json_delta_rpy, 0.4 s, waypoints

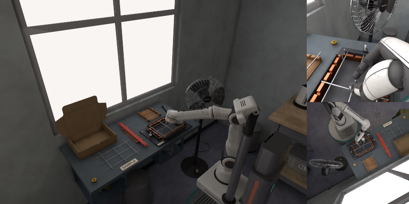R 590 84 81, 57 0 -82, -1 -100 -1, 0, tips 22 52 177, 23 81 178, 9 63 104, -14 56 92, -30 56 84. Base. Camera -382 1093 1101, 65 -56 -51, -66 -75 0

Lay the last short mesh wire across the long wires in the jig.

{"arm": {"position": {"x": 36.9, "y": -24.3, "z": 13.1}, "rotation": {"roll": 1.4, "pitch": 1.2, "yaw": 16.9}, "thumb": {"thumb_x": 0.1, "thumb_y": 0.3, "thumb_z": -0.4}, "index": {"index_x": -0.1, "index_y": -0.7, "index_z": -0.4}, "middle": {"middle_x": 0.0, "middle_y": -0.6, "middle_z": 0.7}, "ring": {"ring_x": 0.0, "ring_y": 0.4, "ring_z": 0.7}, "little": {"little_x": 0.3, "little_y": 0.0, "little_z": -0.4}}, "base": {"forward": -0.1, "left": 0.0, "turn_left": 0.0}}
